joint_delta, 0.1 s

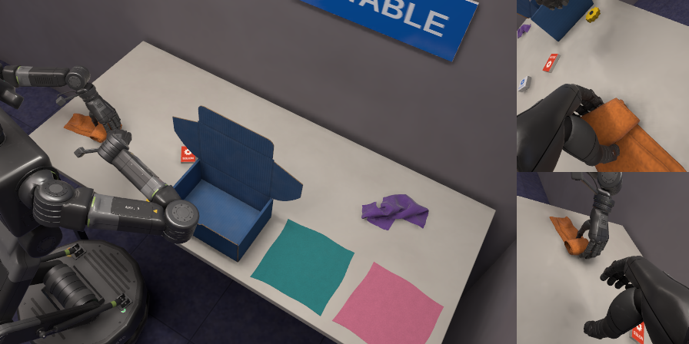R joints 70 46 -78 141 48 -64 42, 321 -33 938, 8 11 -99, 58 80 14, 70, tips 15 4 125, 21 89 126, 4 89 125, -13 90 122, -28 91 109. L joints 48 54 -58 110 84 -67 -39, 390 184 823, -1 10 -99, -12 99 10, 57, tips 15 -11 124, 21 -85 126, 4 -82 125, -12 -82 122, -28 -84 109. Torso joints 282. Base. Camera -155 -1068 2297, 45 39 -81, 69 -72 4

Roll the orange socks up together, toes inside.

R500500500500500500500501t500500500i500501500m500500500r500500500l500501500 L482516515498529527474493t500497500i500504500m500504500r500504500l500504500 B500500500
